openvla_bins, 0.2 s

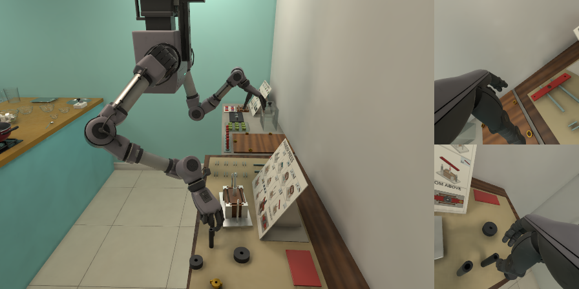R -18 285 960, 0 91 42, 69 30 -65, 36, tips 15 22 124, 23 72 125, 5 72 125, -11 40 66, -27 38 60. L 219 -218 1572, 0 91 41, -100 -2 5, 96, tips 15 12 123, 26 -105 124, 5 -106 125, -16 -106 122, -40 -102 103. Base. Camera 788, 0 -91 -41

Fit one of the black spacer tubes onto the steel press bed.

128 128 128 128 128 128 95 128 128 128 128 128 128 128 128 128 128 128 128 128 128 128 128 128 128 128 128 128 255 128 128 128 128 128 128 128 128 128 128 128 128 128 128 128 128 128 128
